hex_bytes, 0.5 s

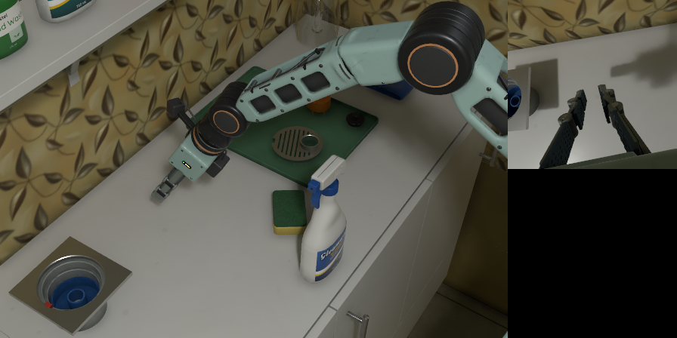R -171 947 917, -48 85 22, 45 2 89, 26. Base. Camera 1078, -1 70 71, 100 1 0

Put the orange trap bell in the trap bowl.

6D8DE47556F87FC9A6D00800800800
